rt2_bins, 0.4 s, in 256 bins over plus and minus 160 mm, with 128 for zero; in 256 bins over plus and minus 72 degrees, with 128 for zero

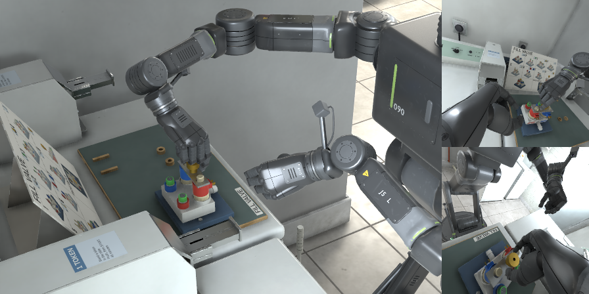R 492 -222 143, 0 0 -100, -43 90 0, 21, tips 14 21 125, 16 72 126, 6 43 74, -10 40 66, -21 39 60. L 429 -43 214, 7 -81 -58, -100 -8 0, 6, tips 15 -31 124, 15 -63 126, 6 -43 74, -10 -40 66, -21 -39 59. Base. Camera 1008 991 1141, -35 -73 -59, -89 46 -3

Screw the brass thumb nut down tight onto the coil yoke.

0 128 128 128 128 128 126 228 129 134 128 128 121 128 128 128 128 128 128 128 128 128 128 128 128 128 128 128 128 237 128 128 128 128 128 128 128 128 128 128 128 128 128 128 128 128 128 128
